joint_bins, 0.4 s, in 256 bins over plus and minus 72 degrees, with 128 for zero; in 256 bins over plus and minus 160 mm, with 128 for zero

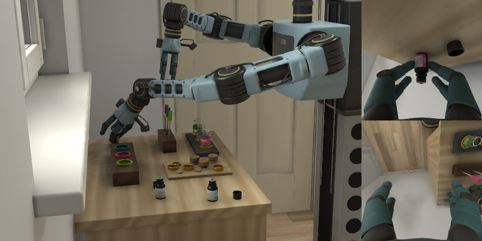R joints 99 58 -81 112 92 -99 -32, 468 -234 201, 17 -1 -99, 9 100 0, 112, tips 19 -66 131, 19 66 131, -19 66 131, -19 -66 131. L joints 74 0 -82 48 64 -43 -77, 680 -82 38, 53 -41 -74, 61 79 0, 21, tips 18 18 131, 19 -19 131, -19 -29 131, -19 29 131. Torso joints 624. Base. Camera 684 1572 522, -14 -95 -26, -99 15 -3

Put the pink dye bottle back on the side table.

128 128 128 128 128 128 128 255 128 128 128 128 128 128 128 128 128 128 128 128 128 128 128 128 128 128 128 62 128 136 130 128 117 131 128 125 128 128 131 128 128 128 128 128
